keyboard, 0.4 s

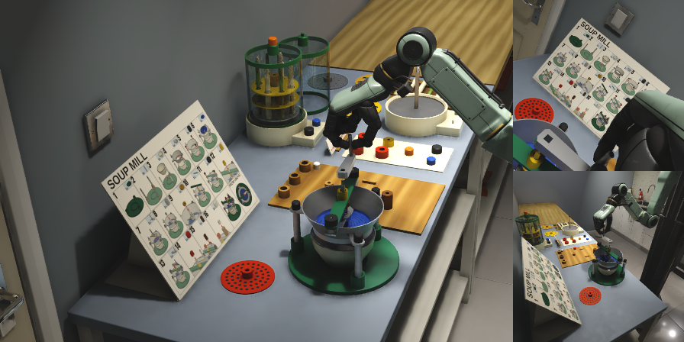R 151 810 1514, -5 100 -4, -97 -4 24, 0, tips 22 43 129, 25 64 131, 9 54 76, -14 51 67. Base. Camera 1059, -3 49 87, 100 6 0

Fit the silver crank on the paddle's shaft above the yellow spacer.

> a1 f3 i1 q1 j2
